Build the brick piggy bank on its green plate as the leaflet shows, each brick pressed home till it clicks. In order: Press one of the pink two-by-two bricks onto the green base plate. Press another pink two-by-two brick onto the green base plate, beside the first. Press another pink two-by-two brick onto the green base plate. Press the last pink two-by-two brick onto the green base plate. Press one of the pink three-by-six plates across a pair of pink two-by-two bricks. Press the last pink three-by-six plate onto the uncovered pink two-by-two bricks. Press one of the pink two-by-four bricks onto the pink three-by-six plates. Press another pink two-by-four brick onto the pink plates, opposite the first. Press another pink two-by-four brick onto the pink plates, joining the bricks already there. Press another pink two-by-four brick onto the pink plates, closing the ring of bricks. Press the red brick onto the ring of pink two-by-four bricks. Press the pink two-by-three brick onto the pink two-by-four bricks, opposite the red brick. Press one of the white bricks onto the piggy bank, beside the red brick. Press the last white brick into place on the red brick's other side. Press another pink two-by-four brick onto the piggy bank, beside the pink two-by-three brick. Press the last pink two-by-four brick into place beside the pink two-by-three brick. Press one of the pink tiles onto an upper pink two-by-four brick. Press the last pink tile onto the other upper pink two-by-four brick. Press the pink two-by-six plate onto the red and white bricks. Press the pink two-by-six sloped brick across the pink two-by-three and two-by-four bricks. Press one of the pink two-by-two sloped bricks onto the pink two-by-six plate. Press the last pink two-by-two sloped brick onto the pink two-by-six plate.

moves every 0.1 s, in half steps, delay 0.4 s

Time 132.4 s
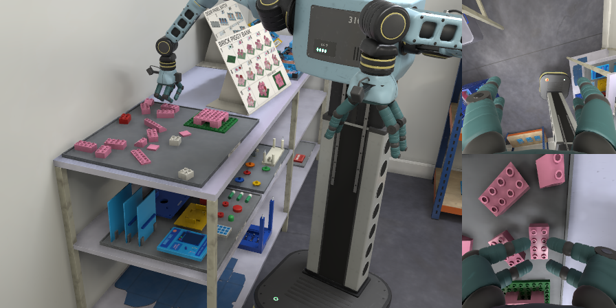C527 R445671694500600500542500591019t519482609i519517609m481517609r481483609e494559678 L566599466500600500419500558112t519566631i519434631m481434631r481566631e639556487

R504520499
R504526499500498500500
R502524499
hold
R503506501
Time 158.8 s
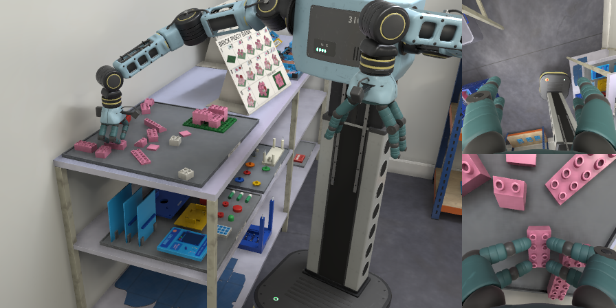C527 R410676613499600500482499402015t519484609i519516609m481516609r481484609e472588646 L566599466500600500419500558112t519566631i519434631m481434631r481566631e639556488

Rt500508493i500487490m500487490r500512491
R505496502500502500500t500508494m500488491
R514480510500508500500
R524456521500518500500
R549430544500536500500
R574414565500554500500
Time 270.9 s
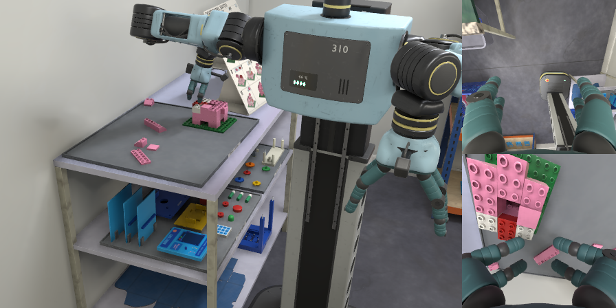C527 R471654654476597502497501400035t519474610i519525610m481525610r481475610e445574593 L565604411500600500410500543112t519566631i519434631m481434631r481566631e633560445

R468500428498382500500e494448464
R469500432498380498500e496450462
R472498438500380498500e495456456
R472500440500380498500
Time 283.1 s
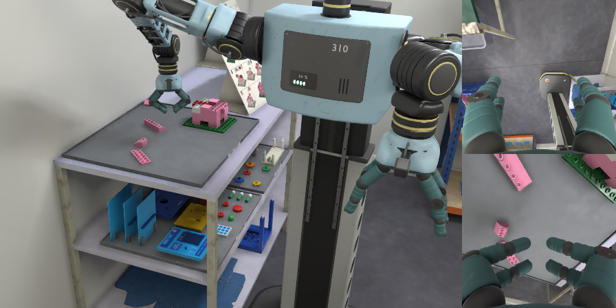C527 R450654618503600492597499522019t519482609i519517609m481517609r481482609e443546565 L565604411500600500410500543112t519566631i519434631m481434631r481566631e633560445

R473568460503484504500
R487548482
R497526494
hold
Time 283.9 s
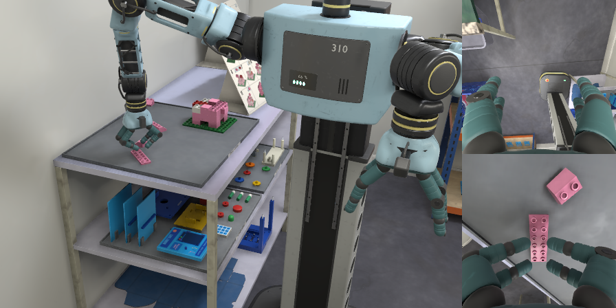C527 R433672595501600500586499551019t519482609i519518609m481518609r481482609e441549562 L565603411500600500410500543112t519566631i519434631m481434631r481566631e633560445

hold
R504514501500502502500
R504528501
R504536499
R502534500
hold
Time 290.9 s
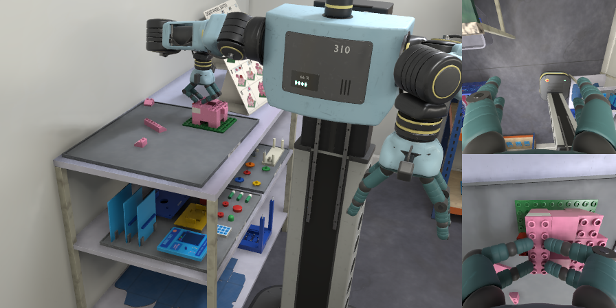C527 R477662668497600498592502460012t519486608i519514607m481515607r481484607e453586603 L566604410500600501410499543112t519566631i519434631m481434631r481566631e633560445

R502466500m500500501
R502472500t500498501i500502501m500500501
R502484502m500501501r500499501
R502496502i500502501m500501501
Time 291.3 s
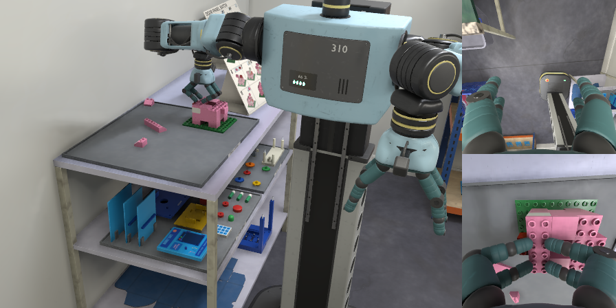C527 R477661668497600497592502460014t519485608i519515607m481516607r481484607e452584602 L565603411500600500410500543112t519566631i519434631m481434631r481566631e633560445

Rm500502501
Ri500501501r500499501
R500498500t500501500i500500501m500500501r500500501
R491490495500490500500t500502499i500497499m500496499r500503499
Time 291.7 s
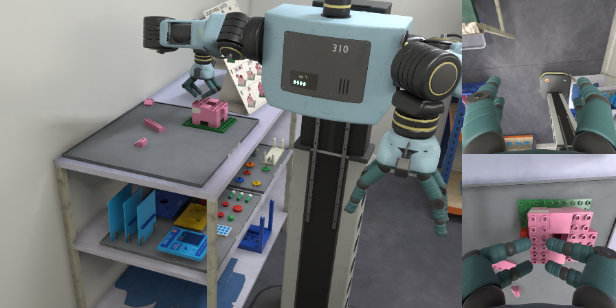C527 R477657668497600497592502460017t519483609i519516608m481516608r481483608e452583601 L565603411500600500410500543112t519566631i519434631m481434631r481566631e633560445

R474482490500478500500t500502500i500498500m500497500r500503500
R444482477500454500500t500503498i500495497m500495497r500505497
R415486463502432500500t500499501i500500501m500500501r500500501
R387492451502410500500t500502499i500496498m500496498r500504498
R369496444504396499500t500500502i500501502m500501502r500499502
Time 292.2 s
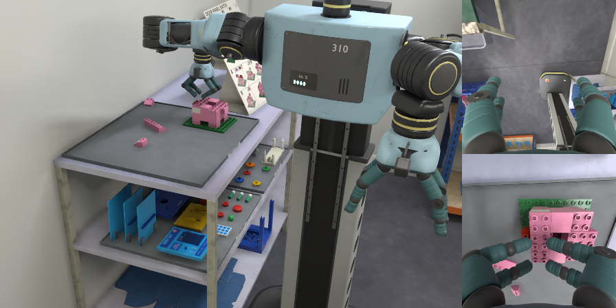C527 R476656668497600497593502463016t519484608i519516608m481516608r481484608e451583601 L565603411500600500410500543112t519566631i519434631m481434631r481566631e633560445

R365508443504392499500t500500501
R372522446504396499500
R398554456502416500500
R424580468502438502500
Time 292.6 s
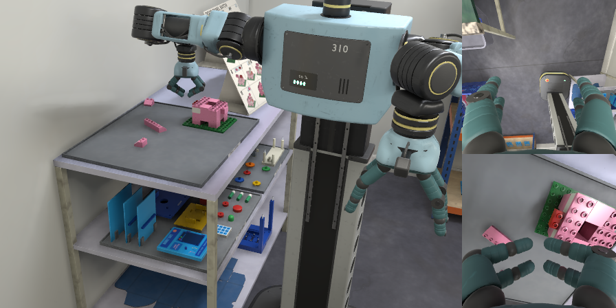C527 R461654662498600497600502503012t519485608i519513608m481513607r481487607e446575594 L565603411500600500410500543112t519566631i519434631m481434631r481566631e633560445

R457582483500464502500
R481566493500484502500
R496538499
R502518500
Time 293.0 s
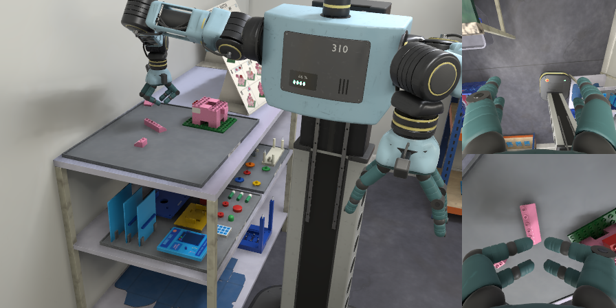C527 R440660653501600499582500558013t519485609i519514609m481514609r481485609e443567587 L565604411500600500410500543112t519566631i519434631m481434631r481566631e633560445

hold
hold
hold
hold
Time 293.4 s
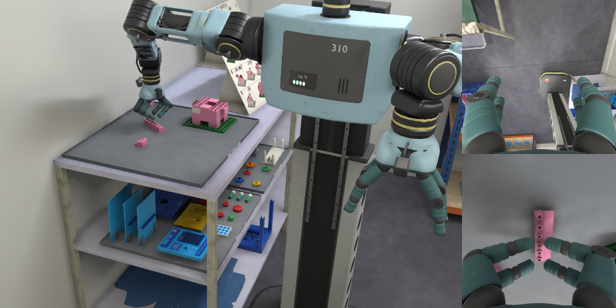C527 R436670651500600499575500567013t519485609i519514609m481514609r481485609e443571589 L565603411500600500410500543112t519566631i519434631m481434631r481566631e633560445

hold
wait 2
R504498501
hold
hold
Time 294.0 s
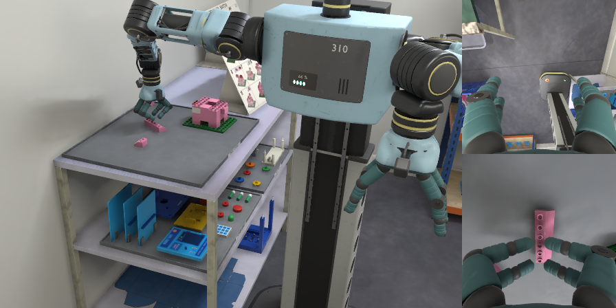C527 R436671651500600499575500566013t519485609i519514609m481514609r481485609e444572590 L565604411500600500410500543112t519566631i519434631m481434631r481566631e633560445

hold
R504510499
R506522499502502500500
R506528499
R504526501
R504516501500500500500
hold
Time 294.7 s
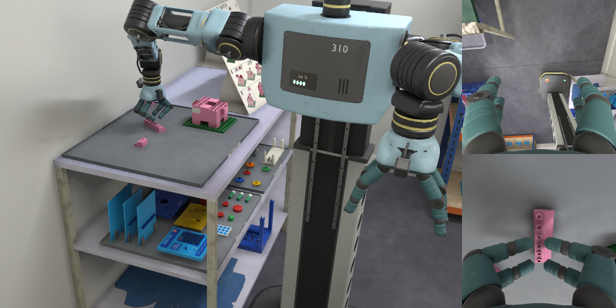C527 R436672651500600499575500566013t519485609i519514609m481514609r481485609e444572590 L565604411500600500410500543112t519566631i519434631m481434631r481566631e633560445

R502500500
hold
hold
hold
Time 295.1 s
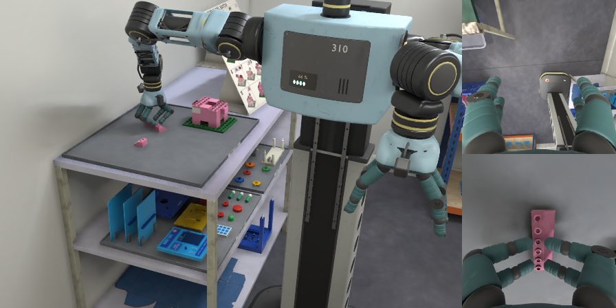C527 R437676651500600500575500566013t519485609i519514609m481514609r481485609e444574591 L565604411500600500410500543112t519566631i519434631m481434631r481566631e633560445

R502500502t500505500i500495500m500495500r500505500
hold
Rt500505500i500495500m500495500r500505500
Rt500505500i500495500m500495500r500505500
Rt500505500i500495500m500495500r500505500
Rt500505500i500495500m500495500r500505500
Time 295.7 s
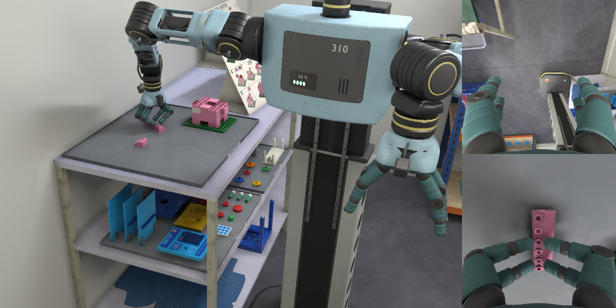C527 R436676651500600500575500566010t519487609i519513609m481513609r481487609e444574591 L565604411500600500410500543112t519566631i519434631m481434631r481566631e633560445

Rt500502498i500497497m500497497r500503497
Rt500502497i500496496m500496496r500503496
hold
R504498501500502500500
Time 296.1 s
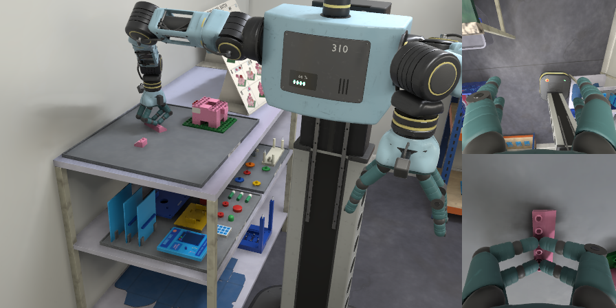C527 R436676651500600500575500566000t519492610i519508610m481508610r481492610e444574591 L565604411500600500410500543112t519566631i519434631m481434631r481566631e633560445

R517478503500510500500r500505497
R536452508500520500500t500503497i500495496m500495496r500505496
R571424515500542500500
R605406522498562500500t500504497i500494495m500494495r500506495
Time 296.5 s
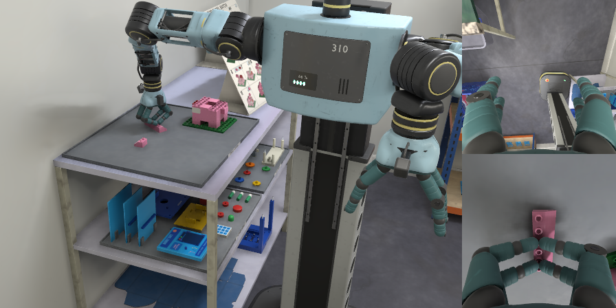C527 R437676651500600500575500566000t519492609i519508609m481508609r481492609e444574591 L565604411500600500410500543112t519566631i519434631m481434631r481566631e633560445

R639396530498584500500
R660394535498596500500t500505497i500493494m500493494r500508495
R670406535500604500500
R666426534500602500500t500505496i500491493m500491493r500509494
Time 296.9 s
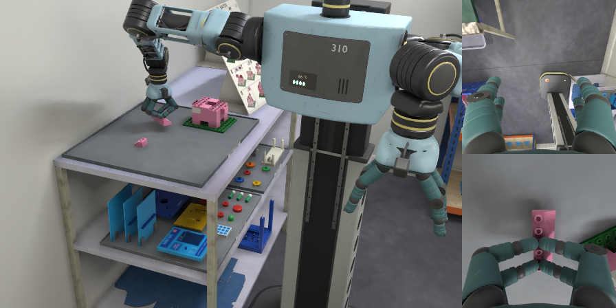C527 R444668652500600500585500553000t519492609i519508609m481508609r481492609e443571589 L565604411500600500410500543112t519566631i519434631m481434631r481566631e633560445

R643456530500588500500
R615484524498568498500t500506495i500490492m500490491r500510492
R576510516498544498500
R542526509500524498500
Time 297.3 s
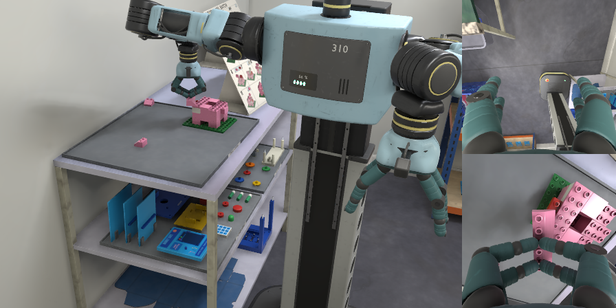C527 R470651658499600500600501500000t519492609i519508609m481508609r481492609e444570590 L565604411500600500410500543112t519566631i519434631m481434631r481566631e633560445

R517534505t500507495i500489491m500488490r500511491
R506538501i500488490r500512490
R502532500500500500500t500508494m500487489
R502524500i500487489m500487488r500513489
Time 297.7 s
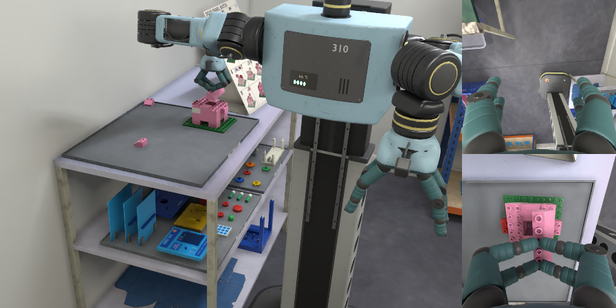C527 R488649662499600499592500461000t519492608i519508609m481508609r481492609e449579599 L565603411500600500410500543112t519566631i519434631m481434631r481566631e633560445

hold
Rt500509493i500486488m500486487r500514488
hold
Ri500485487m500485486r500515487
